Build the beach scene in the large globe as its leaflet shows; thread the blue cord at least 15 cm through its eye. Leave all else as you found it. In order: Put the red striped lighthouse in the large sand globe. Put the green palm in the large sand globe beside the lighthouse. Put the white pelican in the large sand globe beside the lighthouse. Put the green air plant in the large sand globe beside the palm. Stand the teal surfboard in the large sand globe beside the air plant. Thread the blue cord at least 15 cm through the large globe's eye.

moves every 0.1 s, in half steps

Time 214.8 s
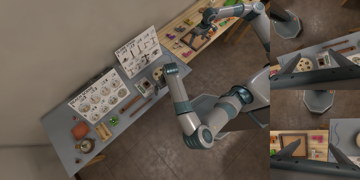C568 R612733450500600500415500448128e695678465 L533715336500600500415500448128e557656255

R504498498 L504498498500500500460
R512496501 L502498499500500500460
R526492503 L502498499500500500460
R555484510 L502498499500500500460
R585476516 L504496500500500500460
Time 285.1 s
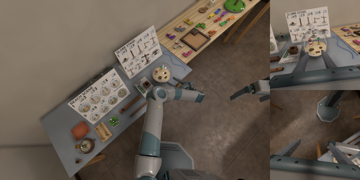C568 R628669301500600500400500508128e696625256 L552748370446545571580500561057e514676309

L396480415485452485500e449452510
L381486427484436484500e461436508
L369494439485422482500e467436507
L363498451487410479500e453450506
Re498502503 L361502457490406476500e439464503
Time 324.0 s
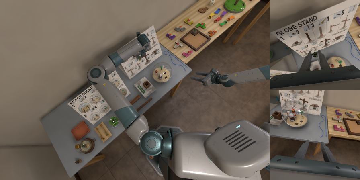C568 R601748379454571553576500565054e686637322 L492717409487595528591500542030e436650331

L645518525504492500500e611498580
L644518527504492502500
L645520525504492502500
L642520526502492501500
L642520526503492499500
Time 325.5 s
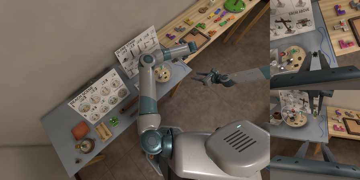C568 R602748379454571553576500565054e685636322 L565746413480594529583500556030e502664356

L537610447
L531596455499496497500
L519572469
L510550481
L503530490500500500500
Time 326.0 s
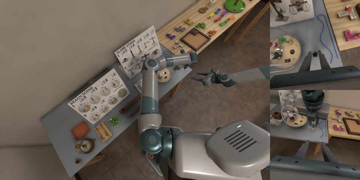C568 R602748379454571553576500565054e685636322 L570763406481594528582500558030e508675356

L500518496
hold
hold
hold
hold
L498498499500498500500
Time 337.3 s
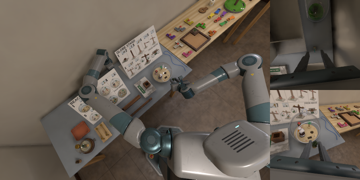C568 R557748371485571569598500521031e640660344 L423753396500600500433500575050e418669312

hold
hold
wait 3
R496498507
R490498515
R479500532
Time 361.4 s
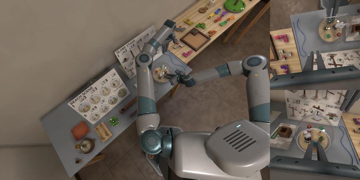C568 R545756385454570555577500564016e647662343 L543733430500600500424500435013e499662356

R501512498
R501510498
hold
hold
hold
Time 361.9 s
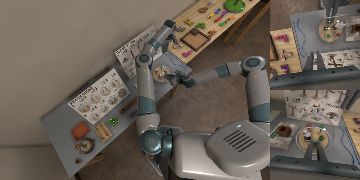C568 R545758385454570555577500564016e647664343 L543732430500600500424500435013e499662356

R501502498500502500510
hold
hold
hold
R500496496
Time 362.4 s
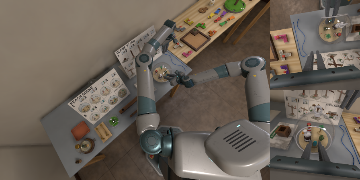C568 R545759385454570555577500564026e646665343 L543733430500600500424500435013e499662356

R503490495
R506482489
R514470482
R521460473
R532458458
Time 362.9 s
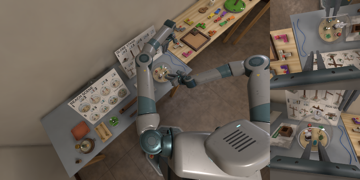C568 R547754382454570555577500564026e649661342 L543733430500600500424500435013e499662356

R540458442502498501494
R543456428506492506500
R539452414514484512500
R526444405525470525500
R511438399533460536500
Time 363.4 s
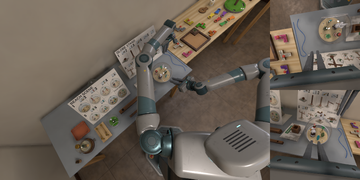C568 R554744367443560556570500571020e664661338 L543733430500600500424500435013e499662356

R504444412532460538500
R501454430526466532500
R499472456517478523500
R497486476
hold
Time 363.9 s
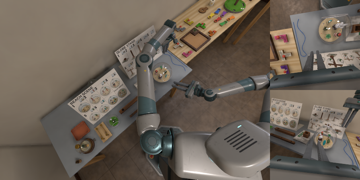C568 R554738356425542551556500583020e683676327 L543732430500600500424500435013e499662356

hold
hold
hold
B503497500
B510487500
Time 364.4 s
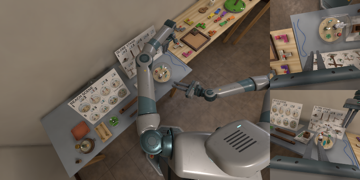C568 R554737356424541551556500583020e684677327 L544732430500600500424500435013e499662357

B520475500
B528465500
B531461500
B529463500
B522472500
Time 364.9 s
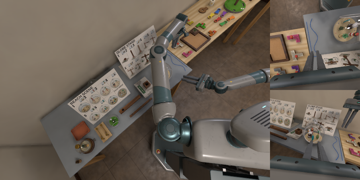C568 R576738370424540551556501583020e703677339 L566733444499600500424499435013e518662369

B512484500
hold
R490496493501500498500
hold
hold
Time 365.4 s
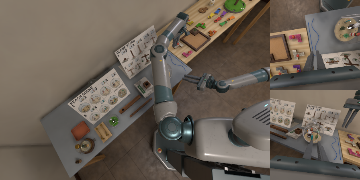C568 R577737370424541551555500583020e706677341 L566732444500600500424501435013e521661371

hold
hold
L497496496500498500500
L496496495
hold
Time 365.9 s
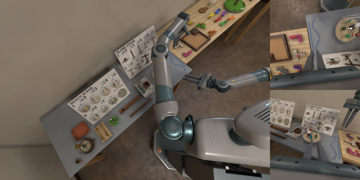C568 R578737371424541551556500583020e707677341 L567732445500600500424500435013e522662371

hold
hold
hold
hold
L507508488
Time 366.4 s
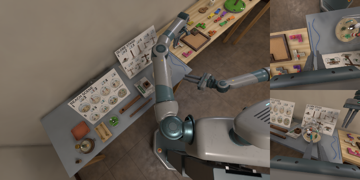C568 R578737371424541551556500583020e707677341 L567733445500600500424500435013e522662371

L518520480
L535544464
L551562452
L563578441
L569584435
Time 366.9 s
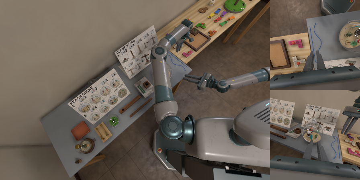C568 R578737371424541551556500583020e707677341 L576744437500600500424500435013e521667371

L573588432e518550496
L573588432e528546499
L568582437e531548496
L561574442e531544496
L546554456
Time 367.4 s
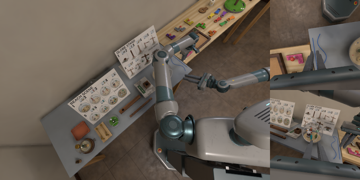C568 R578737371424541551556500583020e707677341 L589761425500600500424500435013e525676371

L529538470
L516518483
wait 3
L499498497
hold
hold
L499506497
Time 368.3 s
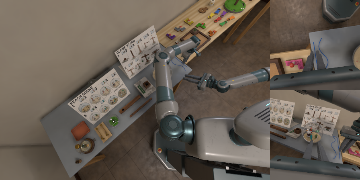C568 R578737371424541551556500583020e707677341 L592765422500600500424500435013e526679370

L499514497
L499526497
L501534498
L501534498
L501530498
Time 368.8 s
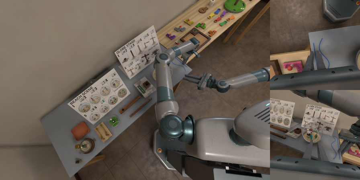C568 R578737371424541551556500583020e707677341 L593770422500600500424500435013e528682370

L499522497
L499514497
hold
hold
hold
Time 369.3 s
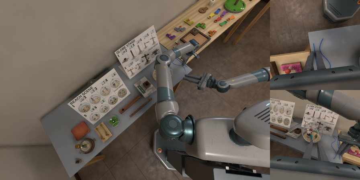C568 R578737371424541551556500583020e707677341 L593773422500600500424500435013e529684369

L499498497500500500487
hold
hold
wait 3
L499488497
L496476498
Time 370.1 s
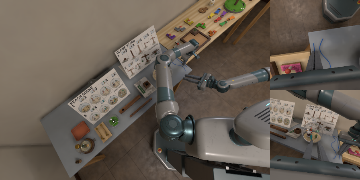C568 R578737371424541551556500583020e707677341 L593773422500600500424500435002e529684369

L488454496
L474436493501500498500
L449422489500498496500e428456503
L425414483499498493500e401448499
L402408479499498493500
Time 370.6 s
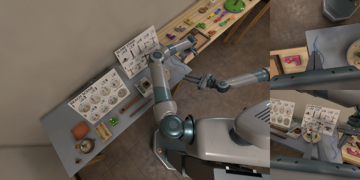C568 R578737371424541551556500583020e707677341 L584759421502600501425502434002e518677370

R496498498 L392408477498498490500
R490494502 L388406476498498490500
R482492504502500501500 L385408477498498490500
R465486511503498504500 L384410479498498490500
R449482516503496506500 L381414482498500490500e388464456
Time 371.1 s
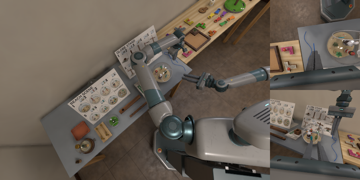C568 R574736372423539551555500583020e705677343 L562741417509600501426508433002e491668365

R435478520505496507500 L377420484499500488500e390466451
R430476521507496508500 L377424484499502488500e393468445
R427474522507496508500 L376436477499502486500
R426472524506496510500 L380446470498504483500
R426472524506496510500 L392468456495506479500
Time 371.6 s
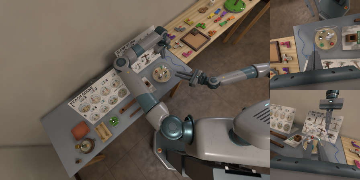C568 R560732377420533549552500585020e694680348 L537727413519598500426515434002e467662352

R427472522504496509500 L407486448493508478500
R430474521504496509500 L432498453494508481500
R435474520504496509500 L456502463496506486500
R449480516505496507500 L478502477
R465484511
